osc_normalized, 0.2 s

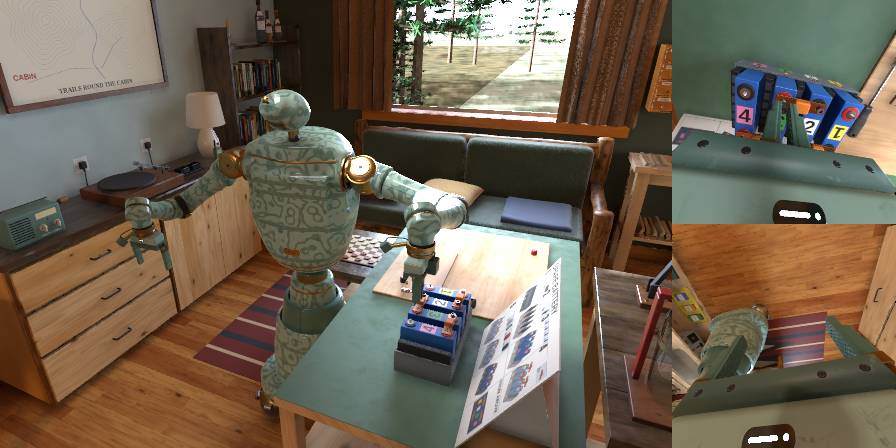R 376 -430 48, -9 -1 -100, 0 -100 1, 110. L 452 502 166, 0 0 -100, -100 9 0, 9. Base. Camera 1414 668 802, -85 -34 -41, -36 93 -2

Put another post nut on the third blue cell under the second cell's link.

[0.000, 0.000, 0.000, 0.000, 0.000, 0.000, -1.00, 0.001, 0.001, -0.017, 0.000, 0.000, 0.000, 0.99, 0.000, 0.000, 0.000]
